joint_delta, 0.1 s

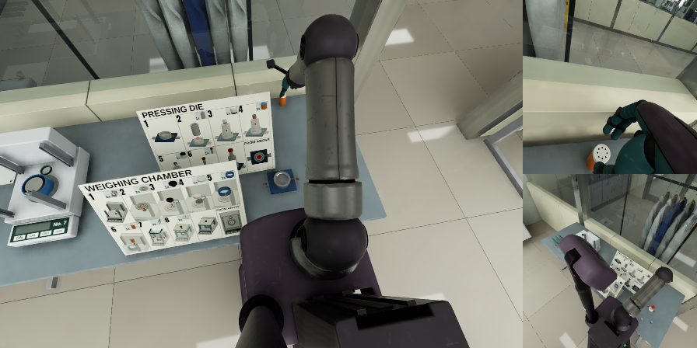R joints 7 64 -1 76 4 0 24, 729 -68 88, 13 24 -96, 87 -49 0, 39, tips 15 20 125, 24 74 125, 6 73 125, -10 40 66, -21 39 60. Torso joints 783. Base. Camera 4 144 846, 42 -7 -91, -16 -99 0

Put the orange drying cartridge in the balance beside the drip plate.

R499507500497500496500499t500500501i500500500m500500500r500500500l500500500 B500500500
